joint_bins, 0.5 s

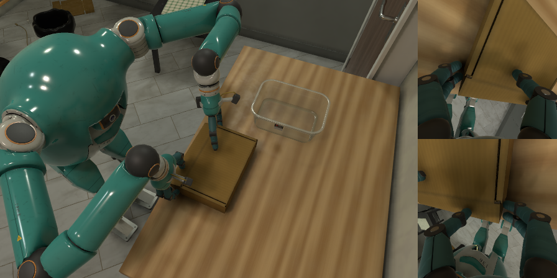R joints 95 62 -39 121 -83 90 -17, 444 -74 36, 4 39 -92, 12 -92 -38, 56, tips 0 -37 145, 12 35 147, -12 36 146. L joints 111 73 -59 127 -91 81 18, 471 110 39, 28 -23 -93, 40 -86 32, 90, tips 0 54 146, 12 -53 147, -12 -53 147. Torso joints 336. Base. Camera 717 -402 818, -27 51 -82, 88 47 1

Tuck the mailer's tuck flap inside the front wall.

128 128 128 128 128 128 128 82 128 128 128 128 129 128 128 128 128 128 128 128 128 128 128 128 152 128 130 128 128 128 128 128 128 128 128 128 128 128
